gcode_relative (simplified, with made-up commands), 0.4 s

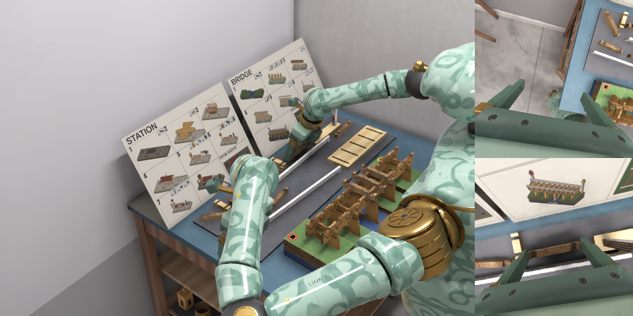R 676 -252 36, 34 0 -94, 2 -100 0, 98. L 427 300 204, 20 0 -98, -1 -100 0, 110. Base. Camera -144 908 1037, 55 -59 -59, -75 -66 -5

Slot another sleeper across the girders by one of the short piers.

T1 G91 G1 X-34.9 Y32.8 Z55.6 A0.4 B0.0 C11.3 S93.7
